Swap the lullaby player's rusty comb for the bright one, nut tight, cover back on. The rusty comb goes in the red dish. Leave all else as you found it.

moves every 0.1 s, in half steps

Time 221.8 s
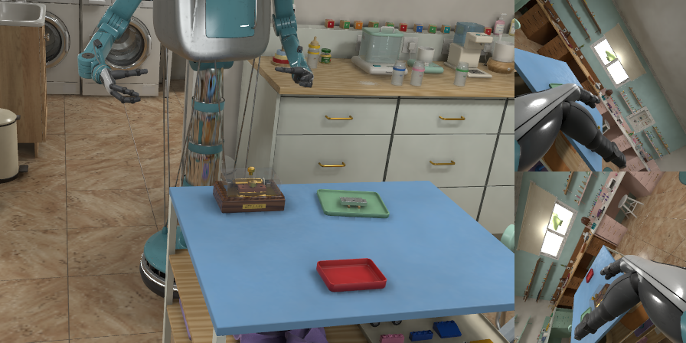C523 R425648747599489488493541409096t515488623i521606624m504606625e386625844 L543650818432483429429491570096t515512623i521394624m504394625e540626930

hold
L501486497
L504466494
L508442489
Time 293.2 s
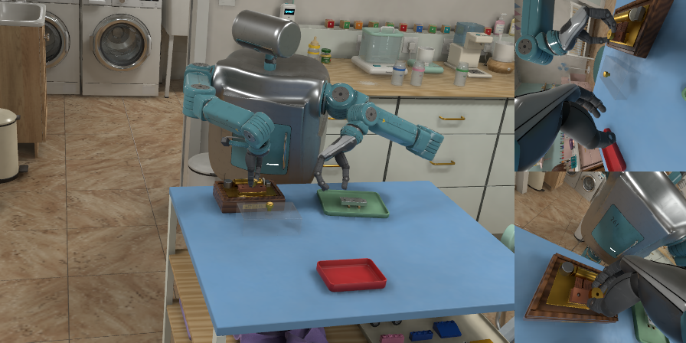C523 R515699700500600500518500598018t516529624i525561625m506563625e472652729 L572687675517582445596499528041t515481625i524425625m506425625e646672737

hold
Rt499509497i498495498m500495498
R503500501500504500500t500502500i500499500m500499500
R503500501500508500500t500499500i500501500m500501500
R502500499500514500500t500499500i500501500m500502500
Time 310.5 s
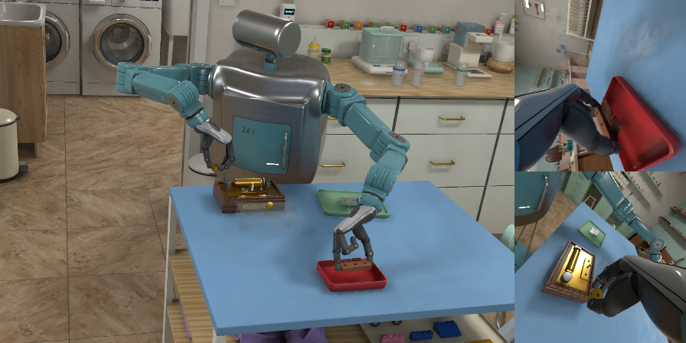C523 R489687693500600500600500493019t515528625i524561625m506563625e419645746 L580708607522582447592500538050t515496625i516407627m507455563e613669707

L498502505501496502500e508494503
L497506508501494502500
L501520511500492500500
L502534508500490500500
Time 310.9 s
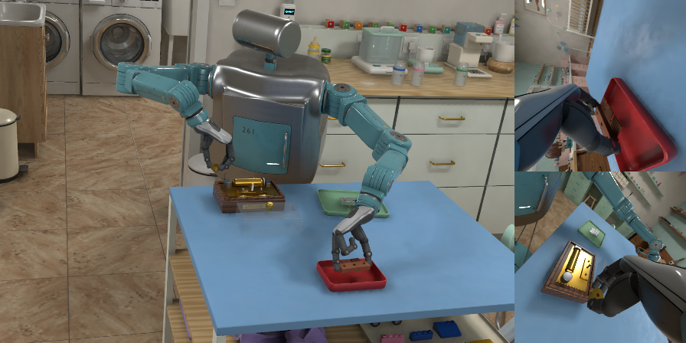C523 R489687693500600500600500493019t515528625i524561625m506563625e419644746 L580710609524582448591500542050t515496625i516407627m507455563e615669708

L501534506
L499524503
L501518502
L500512500
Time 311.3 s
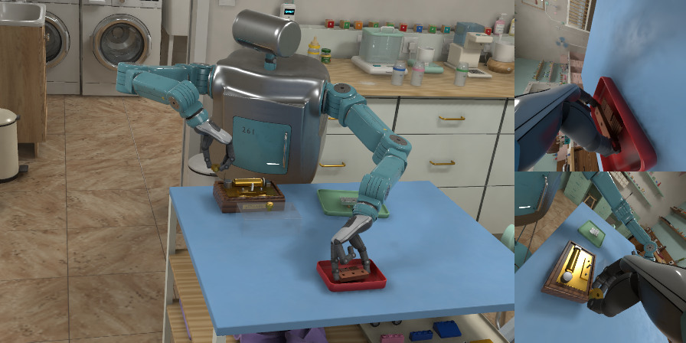C523 R489687693500600500600500493019t515528625i524561625m506563625e419644746 L580716609525582449590500544050t515496625i516407627m507455563e615672709

L500508500
L500506500
L500504500
hold
hold
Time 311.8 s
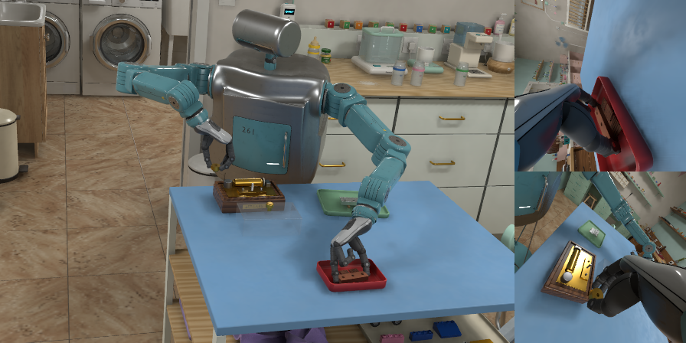C523 R489687693500600500600500493019t515528625i524561625m506563625e419644746 L580717609525582449590500544051t515496625i516407627m507455563e615673709

Lt501487500i500510501
L500500500t501500500i501500500
L500498500t500501500i500499500
L500496500t500502500i500499500
L500488500t500502500i500499500
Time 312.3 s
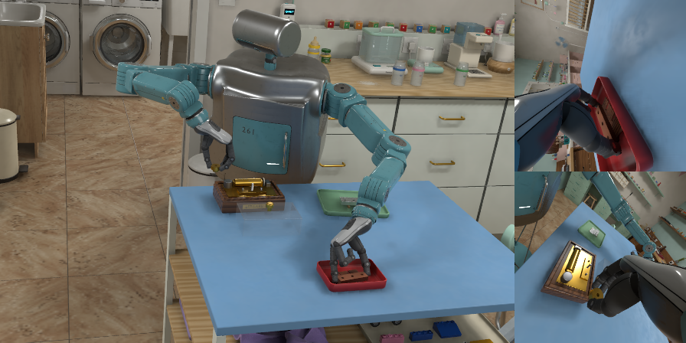C523 R489687693500600500600500493019t515528625i524561625m506563625e419645746 L580717609525582449590500544054t515498625i516404627m507455563e615673709

L500480500t500502501i500499500
L500468500t500509500i500495499m500501504
L501456502t500509499i499494498m500501506
L504446516503500501500i499496499m499500506
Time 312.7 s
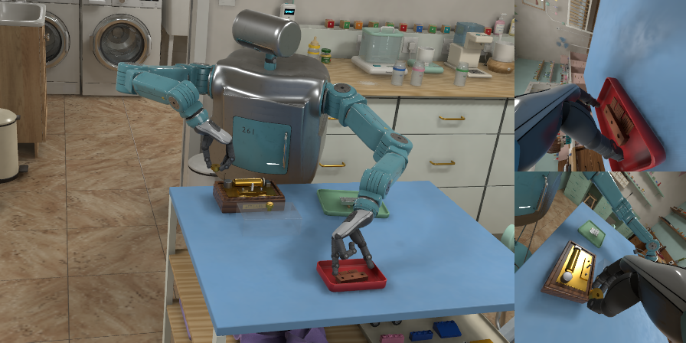C523 R489687693500600500600500493019t515528625i524561625m506563625e419644746 L580710610525582449590500544063t515506625i516401626m507456566e616670709

L507442537505502502500m499500506
L510458569511508504500t500501500i500498499m500500505
L515480597518510504500i500498500m500501504e575484547
L518496612521512505500e577486555
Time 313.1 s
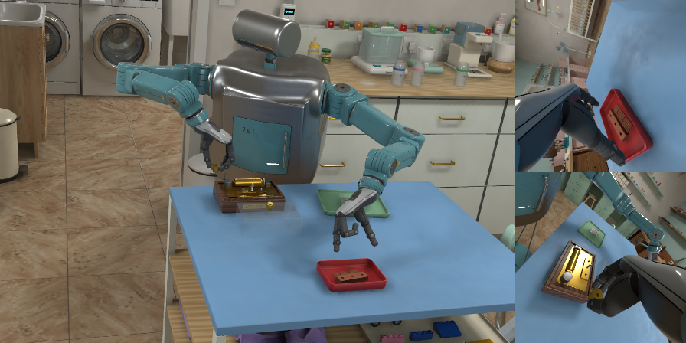C523 R489687693500600500600500493019t515528625i524561625m506563625e419645746 L582702623521586454591499540067t515509624i515398625m506456573e628666715

L518500616521512505500m500500501e570490559
L518500616521512505500e565486563
L517500614521512507500
L517500614521512507500
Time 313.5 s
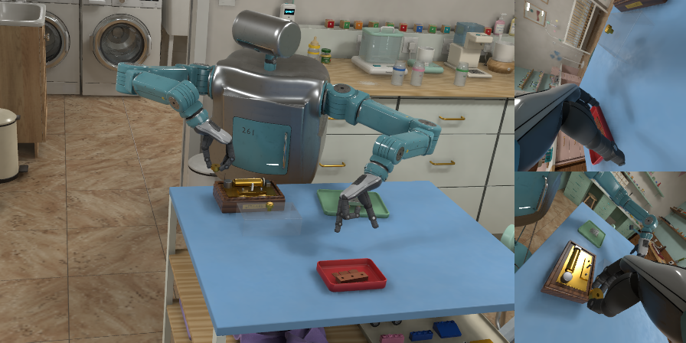C523 R489687693500600500600500493019t515528625i524561625m506563625e419645746 L585702648515592464595498532067t515509624i515398625m506456574e642663728

L517500614521512505500
L517502614521512505500
L517500614521512507500
L519500614521512507500
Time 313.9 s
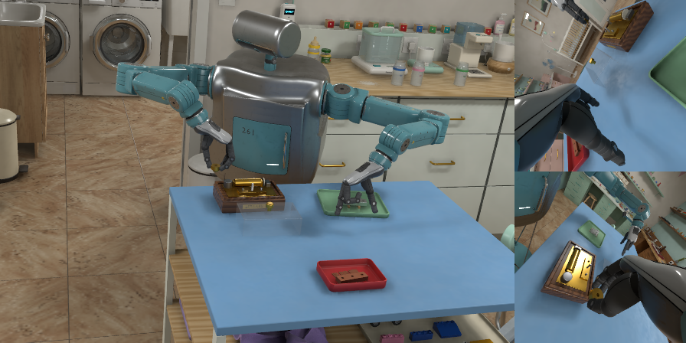C523 R489687693500600500600500493019t515528625i524561625m506563625e419645746 L589702673508597476597498524067t515509624i515398625m506456574e651659743

L519500614521512505500
L517502614521510505500
L516502613521510505500
L515500602519510506500
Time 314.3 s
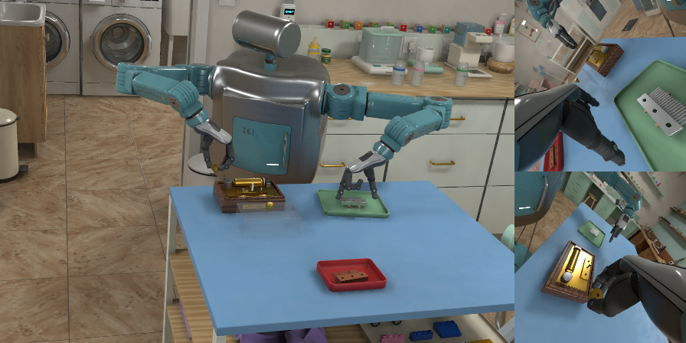C523 R489687693500600500600500493019t515528625i524561625m506563625e419645746 L592702697504599489599498516067t515509624i515398625m506456574e657652760

L513500589516510505500
L509502572513508504500e504490549
L507504555511506504500e503498537
L506508535508504503500e500494522
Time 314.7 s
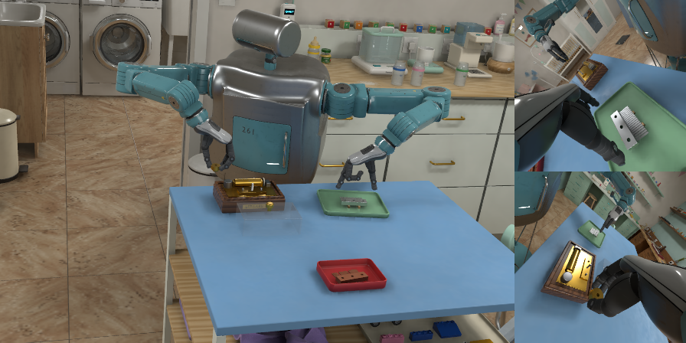C523 R489687693500600500600500493019t515528625i524561625m506563625e419644746 L595702713500600498599500510067t515509624i515398625m506456574e658649772

L504514521
hold
hold
hold
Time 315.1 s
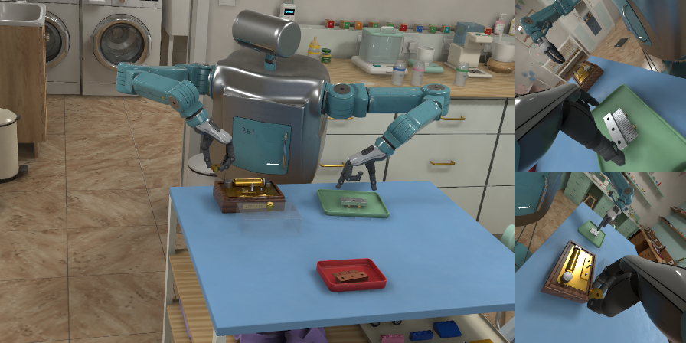C523 R489687693500600500600500493019t515528625i524561625m506563625e419645746 L595704716500600500600500510067t515509624i515398625m506456574e658648774

hold
L500514500502502499500
L500526500
L500536500
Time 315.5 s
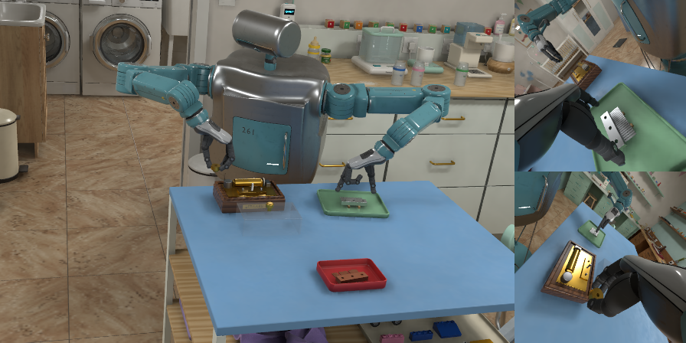C523 R489687693500600500600500493019t515528625i524561625m506563625e419645746 L595707716500600501600500509067t515509624i515398625m506456574e658648773

L500538500
L500534500
L500526500
L500518500
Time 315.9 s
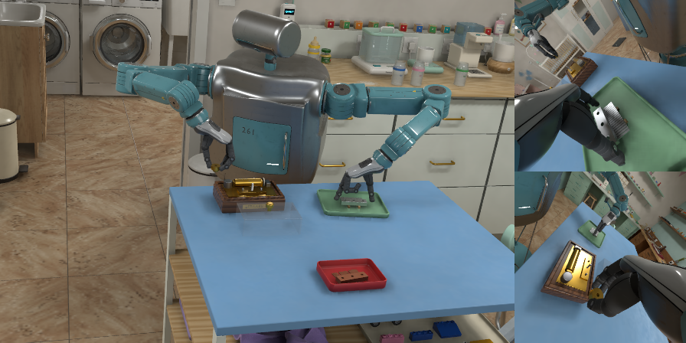C523 R489687693500600500600500493019t515528625i524561625m506563625e419645746 L595714716500600501600500509067t515509624i515398625m506456574e658649771

L500512500
L500506500
hold
hold
Lt500494500i500504500
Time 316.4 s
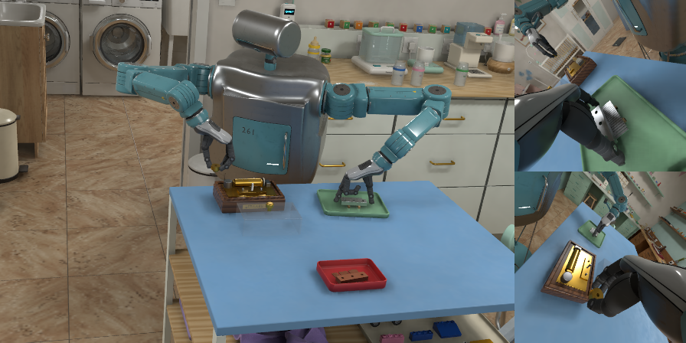C523 R489687693500600500600500493019t515528625i524561625m506563625e419645746 L595715716500600501600500509067t515509624i515398625m506456574e658649771

hold
Lt500495500
Lt500495500i500494498
Lt500494500i500493498
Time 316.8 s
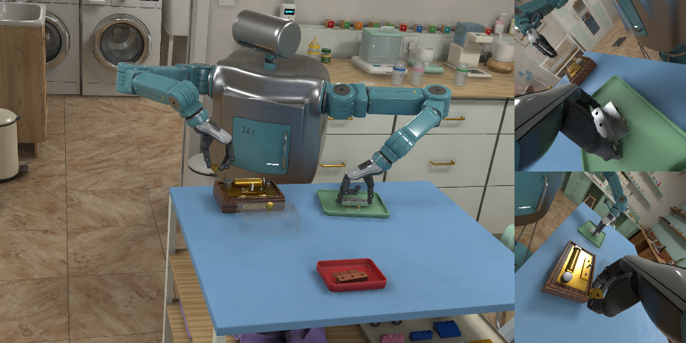C523 R489687693500600500600500493019t515528625i524561625m506563625e419645746 L595715716500600501600500509056t515502624i515405627m506456574e658649771

Lt500494500
Lt500495501i500499500
Lt500486501i500511502m500500498
Lt501477500i501522503m500500497
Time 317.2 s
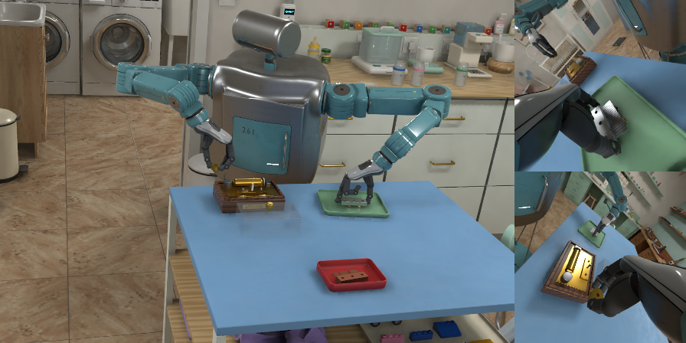C523 R489687693500600500600500493019t515528625i524561625m506563625e419645746 L595715716500600501600500509051t515496625i515403626m506456574e658649771

Lt501474498i501524502m500500497
L500496500500502500500i501524502m500500497
L500490500t502474498m500500497
L500478500m500500497
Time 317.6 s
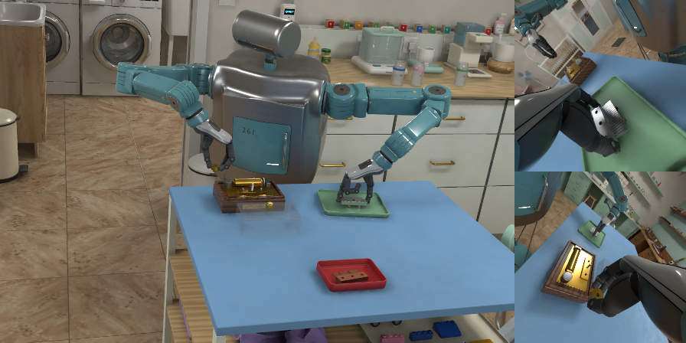C523 R489687693500600500600500493019t515528625i524561625m506563625e419645746 L595714716500600501600500508050t515495625i515405627m506456569e658649771

L498464501m500500497
L498448501
L499430498m500500497
L480422496500498500500
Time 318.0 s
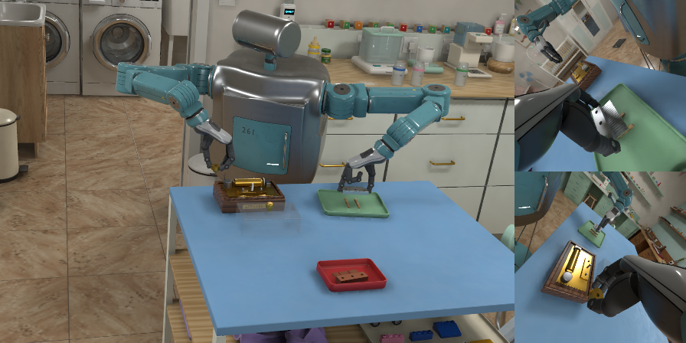C523 R489687693500600500600500493019t515528625i524561625m506563625e419645746 L595704716500600500600500508050t515495625i515405627m506456566e658648773

L448426490500496500500m500500497
L418446483502494499500
L397474478500492500500
L388494478500492500500t501474498m500499499
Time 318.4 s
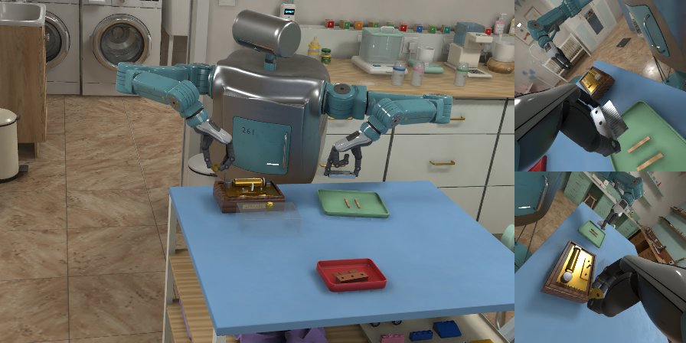C523 R489687693500600500600500493019t515528625i524561625m506563625e419645746 L579692713501600501599499512050t515495625i515405627m506456563e657652758

L384500478501492502500
L384500478499492503500e439542374
L383498476498492501500e428532379
L383498476498490501500e413526385
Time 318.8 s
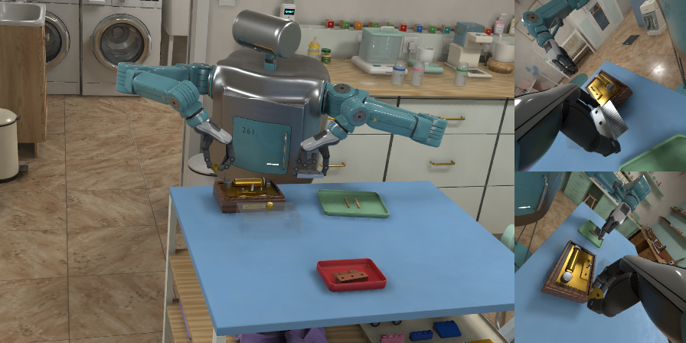C523 R489687693500600500600500493019t515528625i524561625m506563625e419644746 L555692708501600501598499518050t515495625i515405627m506455563e644661731

L384500478500490500500e403520396
L386500477500492500500e399514410
L386500477498492501500e394508423
L398502479498492501500e408504441
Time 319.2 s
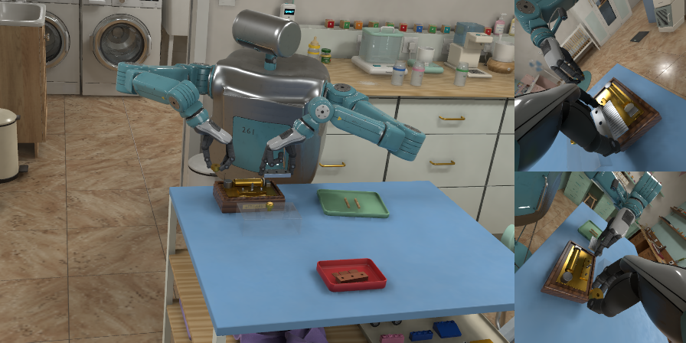C523 R489687693500600500600500493019t515528625i524561625m506563625e419644746 L530692703501600501597499524050t515495625i515405627m506455563e622664711

L419502482498494501500
L445506487498496501500
L465512493
L482516496
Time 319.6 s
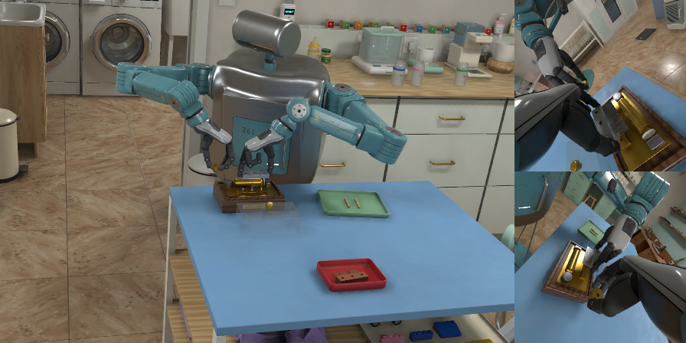C523 R489687693500600500600500493019t515528625i524561625m506563625e419645746 L517693701501600501596499527050t515495625i515405627m506455563e609665705

L492518497
L497514499
hold
hold
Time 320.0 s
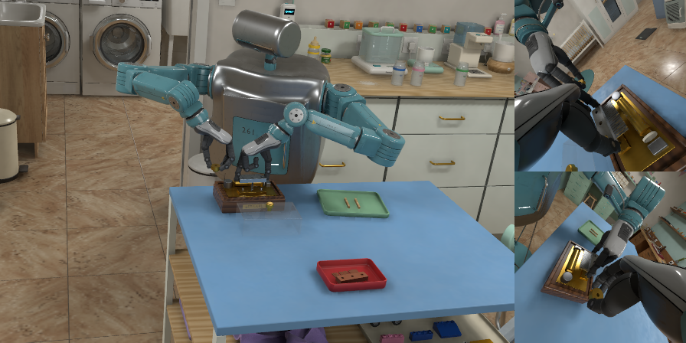C523 R489687693500600500600500493019t515528625i524561625m506563625e419645746 L515696700500600500596500527050t515495625i515405627m506455563e609667705

hold
L500498500500498500500
hold
hold
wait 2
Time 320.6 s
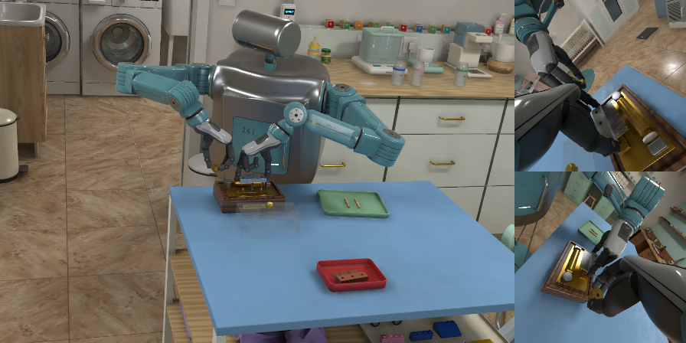C523 R489687693500600500600500493019t515528625i524561625m506563625e419645746 L515696700500600500596500528050t515495625i515405627m506455563e609667705

L503500501500502500500
L504504503
L504508503500502500500
L503510501
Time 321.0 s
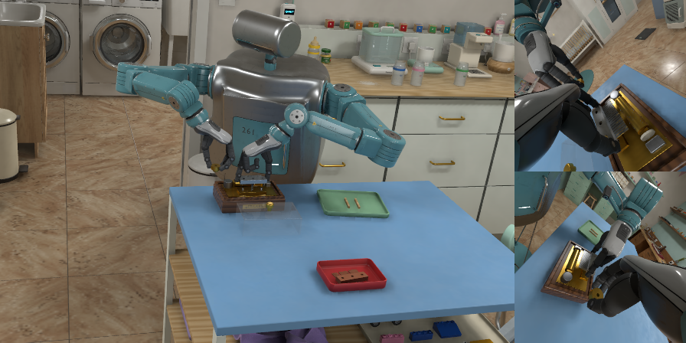C523 R489687693500600500600500493019t515528625i524561625m506563625e419645746 L516698701500600500596500527050t515495625i515405627m506455563e609667705

L502510499
L500510500
L500510500
L501510502
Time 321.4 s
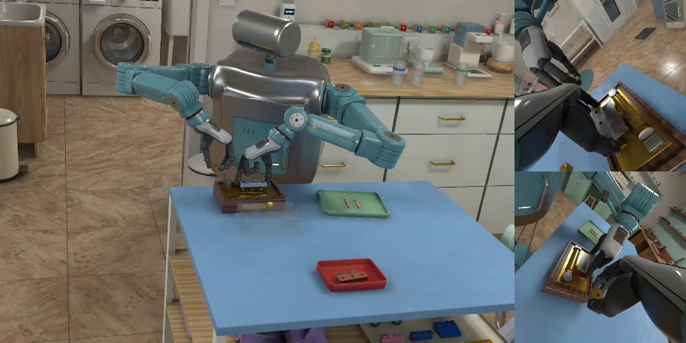C523 R489687693500600500600500493019t515528625i524561625m506563625e419645746 L516700701500600500596499527050t515495625i515405627m506455563e610669706

L500510500
L500510500
L500510500
L500512500
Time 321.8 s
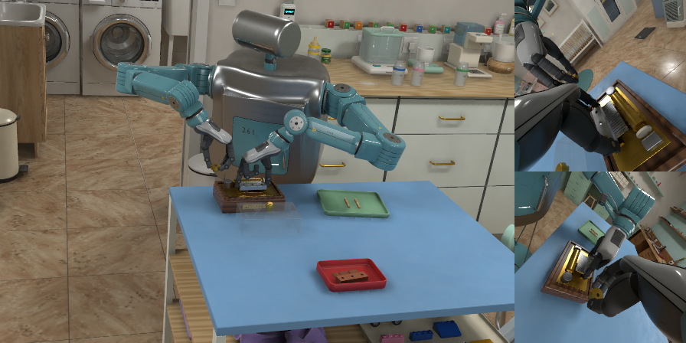C523 R489687693500600500600500493019t515528625i524561625m506563625e419645746 L516703701500600500596500527050t515495625i515405627m506455563e610670706

L500512500
L500510500
L500508500
hold
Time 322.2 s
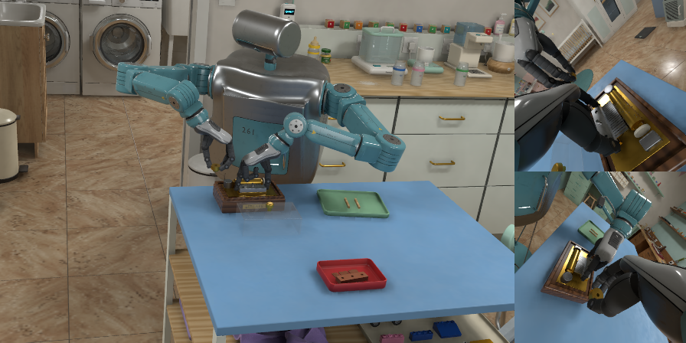C523 R489687693500600500600500493019t515528625i524561625m506563625e419645746 L516704701500600500596500527050t515495625i515405627m506455563e610671707

L500498500
hold
hold
L500500500
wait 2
L500498500t501477499i501521502
Lt500490500i500509501
L500496500t500501500i500499500
L500494500t500501500
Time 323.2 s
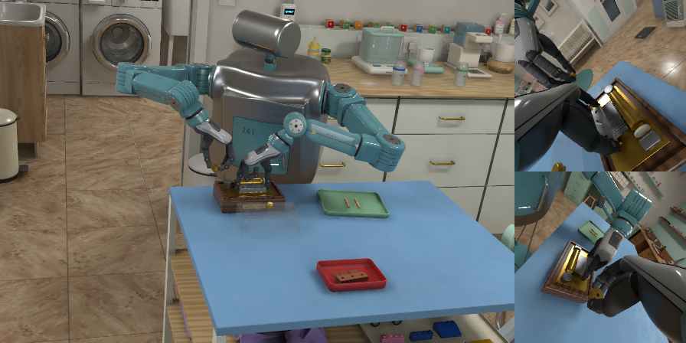C523 R489687693500600500600500493019t515528625i524561625m506563625e419645746 L516704701500600500596500527052t515496625i515404627m506455563e610671706

L500488500t500501500i500499500
L500480500t500502500i500499500
L500468500t500504500
R503500501500498500500 L502458499t500511499i500495498m500501505
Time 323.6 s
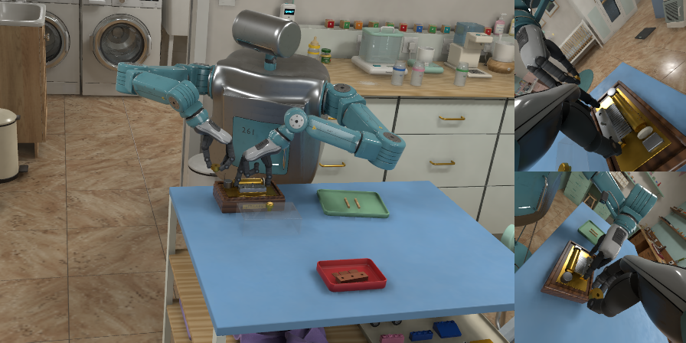C523 R489687693500600500600500493019t515528625i524561625m506563625e419645746 L516700701500600500596500527055t515499625i515403626m506455563e610669706

R510500502500484500500 L505446493504496503500i500494498m500501506
R518502504500468500500 L514440479507490505500m500500506
R530504507500450500500 L536454451517474512500t500502500m500500506
R541502511500434500500 L554474424527460518500t500501500i500496499m500500505
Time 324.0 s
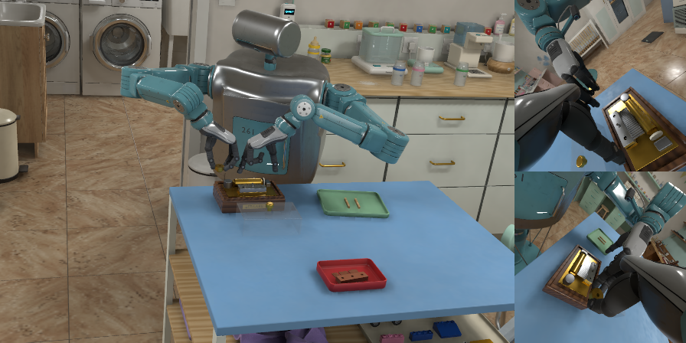C523 R492687694500600500599500515019t515528625i524561625m506563625e425647741 L519688696496600506593502535066t515509624i515401626m506456570e613665707

R548504512501422502500t500512497m501493497e586506453 L563490412531452522500m500500504
R551504513501418502500t500514496i499495499e600500454 L565498411532452524500
R551504513500418500500t500515496i499494499m500492497e609500459 L560502419529456521500
R551504513500416500500t501516495e613502470 L554502428525460519500
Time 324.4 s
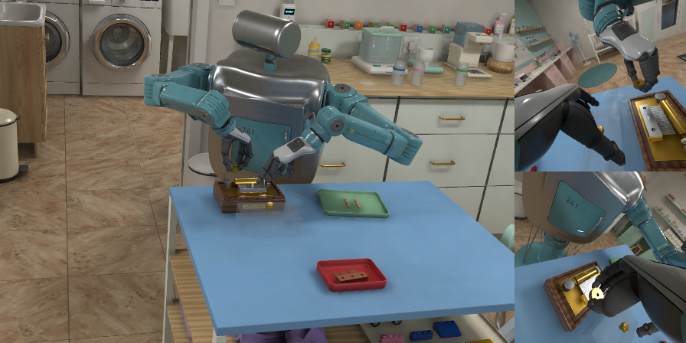C523 R503688697500600500574500567019t515528624i524561625m507563625e445648732 L532687678474594524575504566068t515509624i515397625m506456574e624668713

R551506513498416501500e617498479 L541502444521468514500
R548506512498420501500e615486489 L530502458514476511500
R539508512500436500500e595488497 L521500471510484506500
R529512508500452500500e571496503 L516502479507488505500
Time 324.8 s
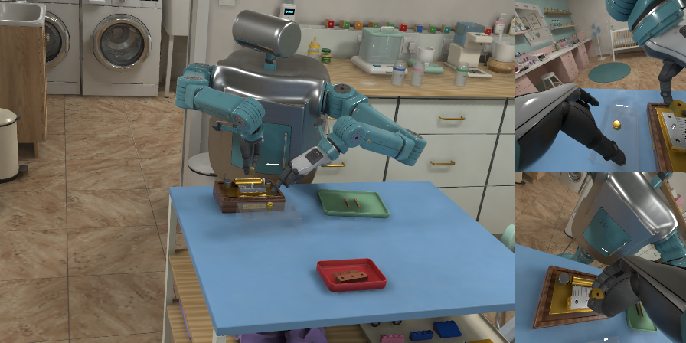C523 R513689699501600500526500596018t515529624i524561626m506564625e468647729 L539687669461587529562501579068t515509624i515397625m506456574e627669715

R517522503498470501500t500512497e543510501
R510526502498484501500t500510497i499496498m500493497e521514498
R503524501e507512496
R500516500e499506498 L500498500
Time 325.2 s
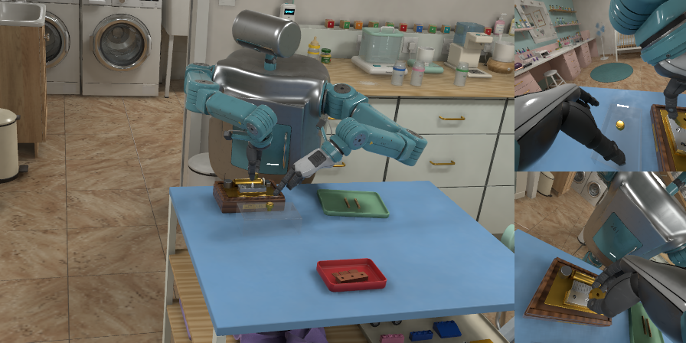C523 R515694700500600500511500599019t515528624i524561625m507563625e474649729 L539687667459586529559501580068t515509624i515397625m506456574e627669716

R500510500
hold
hold
hold
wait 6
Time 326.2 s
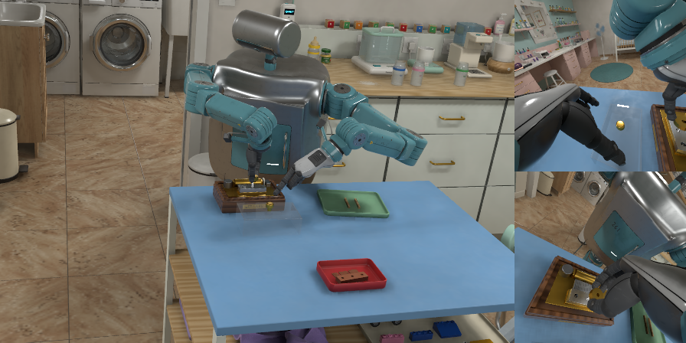C523 R515696700500600500512500599019t515528624i524561625m507563625e473649729 L540687667459587529559501580068t515509624i515397625m506456574e627669716

R498504501
R499506503501500502500
R498510501
R500510500t501511497
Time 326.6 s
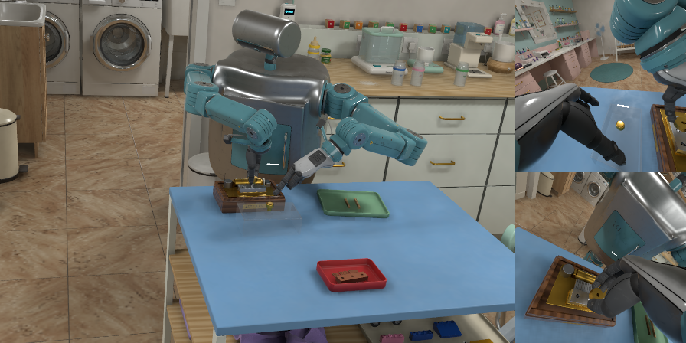C523 R515697700499600500512500599019t515528624i524561625m507563625e473650729 L540687667459587529559501580068t515509624i515397625m506456574e627669716

R500512500
R500512500
R500510500
R500508500
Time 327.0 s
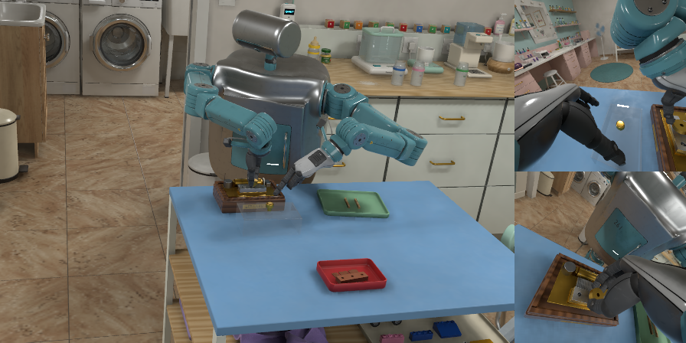C523 R515699700499600500512500599019t515528624i524560625m507563624e473651729 L540687667459587529559501580068t515509624i515397625m506456574e627669716

R500500500t501513497m499493497
Rt501514497i499496499
Rm500492497
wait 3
R502500499500516500500t501511497i499496499m499493497
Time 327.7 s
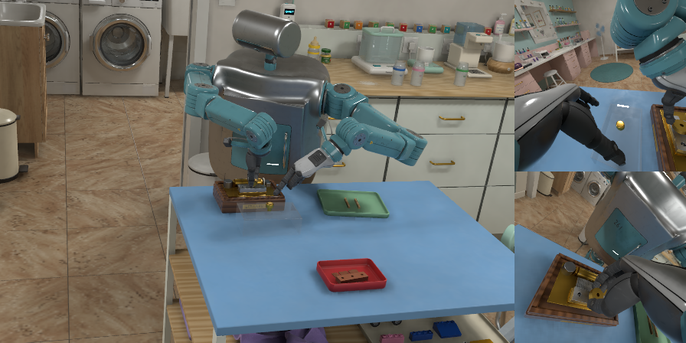C523 R515699700499600500512500599019t515528624i524561625m507563624e473651729 L540687667459587529559501580068t515509624i515397625m506456574e627669716

R504502500500536500500
R504502498499568498500m500493498
R504502498499596498500t500513497i499495499e392502503
R502502499499610498500t500514496i499494498m500492497
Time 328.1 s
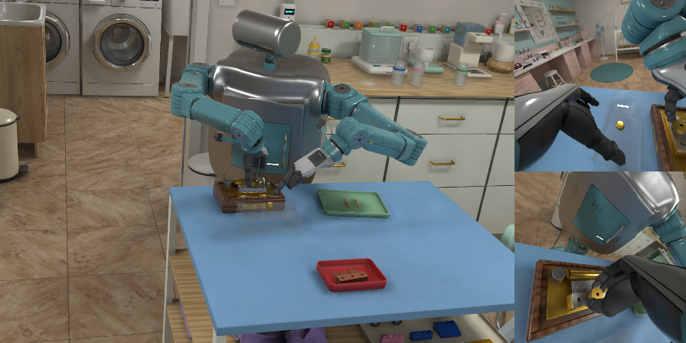C523 R516699700499600500555501584019t516528624i524562625m507563625e459652729 L540687667459587529559501580068t515509624i515397625m506456574e627669716

R502502499501614497500t500515496i498493498m499491497e378486525
R503502496501614497500m499491496
R503502496499612498500
R502502495499604498500i499493498e436446534
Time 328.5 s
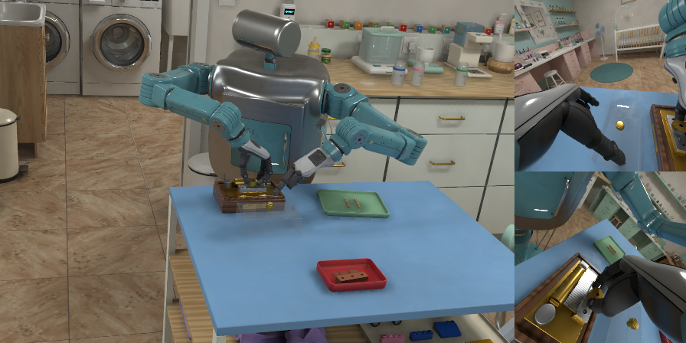C523 R516699700499600500599501516019t517528624i523561625m506563624e437647735 L540687667459587529559501580068t515509624i515397625m506456574e627669716

R500500496498594496500e462412537
R500500496498584496500
R498500496499572498500
R500502496500562500500e547398526
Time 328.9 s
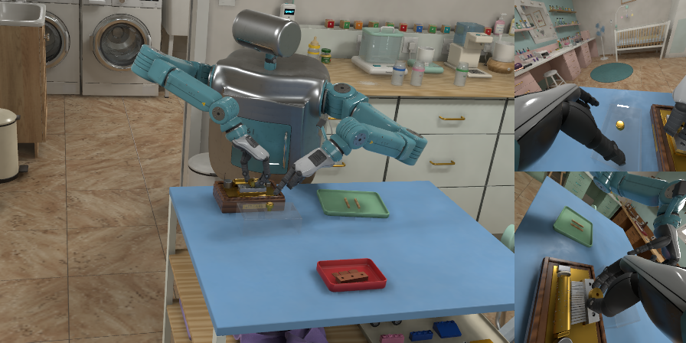C523 R516699700500600500590500456018t517528624i524561625m506563624e434629741 L540687667459586529559501580068t515509624i515397625m506456574e627669716

R498502496500558500500t498516495i499494498m500492497e560404526
R497502499500560500500e547438519
R497502499500562500500t498515496m500493497e523484502
R498502496500562500500e505514488
